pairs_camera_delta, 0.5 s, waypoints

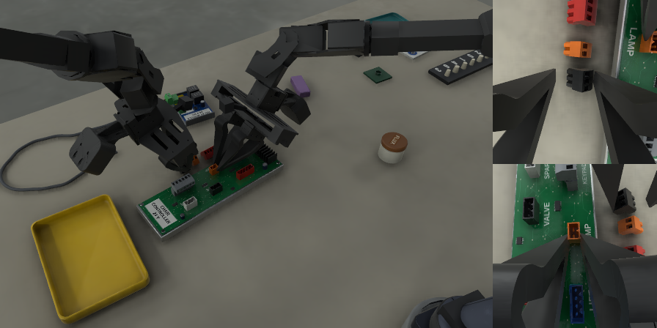R -37 -2 667, -49 83 27, -63 -55 55, 8. L -104 -4 675, 21 56 81, 63 56 -55, 29. Camera 506, 1 -69 -72

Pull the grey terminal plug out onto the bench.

R: position x=-1 y=+0 z=+0 grip=-8 | L: position x=+0 y=-14 z=-22 rotation rx=-1.9 ry=-2.3 rz=+1.3
